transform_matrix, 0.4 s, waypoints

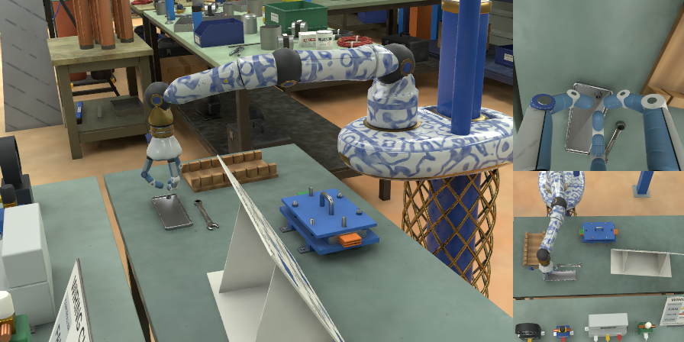R 706 -56 35, 2 0 -100, -96 28 -2, 18, tips 0 -17 133, 15 8 133, -15 8 133. Base. Camera 969 1516 703, -29 -88 -37, -94 33 -5
matrix: -0.285 -0.959 0.016 0.706 -0.959 0.284 -0.005 -0.056 0.000 -0.017 -1.000 0.035; gripper: 0.018; thumb: 0.000 -0.017 0.133; index: 0.015 0.008 0.133; middle: -0.015 0.008 0.133
base: 0.000 0.000 0.000

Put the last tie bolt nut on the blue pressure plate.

matrix: -0.286 -0.958 0.018 0.705 -0.958 0.286 -0.004 -0.055 -0.001 -0.018 -1.000 0.004; middle: -0.015 0.009 0.133
